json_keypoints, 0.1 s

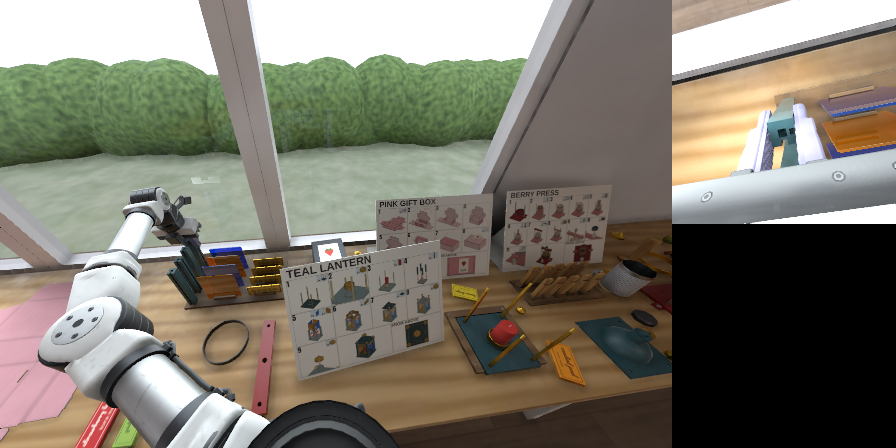R 854 402 147, 29 1 -96, -1 -100 -1, 20. Base. Head -7 39. Camera 255 -10 674, 77 -9 -63, -12 -99 0
{"arm": {"points": [819.1, 400.9, 261.4, 854.4, 421.9, 146.9, 854.2, 382.2, 146.4]}, "base": [0.0, 0.0, 0.000], "head": [-0.122, 0.679]}

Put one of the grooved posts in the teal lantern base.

{"arm": {"points": [819.1, 400.5, 273.4, 854.4, 412.0, 158.8, 854.2, 392.0, 158.5]}, "base": [0.0, 0.1, 0.000], "head": [-0.124, 0.679]}
